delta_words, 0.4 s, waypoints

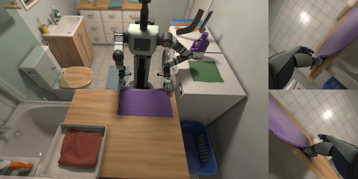R -114 978 718, -3 79 -61, -2 -61 -79, 76, tips 30 32 104, 22 116 87, 3 123 91, -14 117 86. L 304 980 709, -2 79 -62, 3 62 79, 40, tips 31 -33 103, 20 -85 104, 2 -87 109, -14 -83 105. Base. Camera 1821, 0 81 58, 100 0 0

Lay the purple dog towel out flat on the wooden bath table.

R close 1t500501500i500501499m500500500r500500500 L close 27t483499501i499524503m501531499r503530499 B500500500
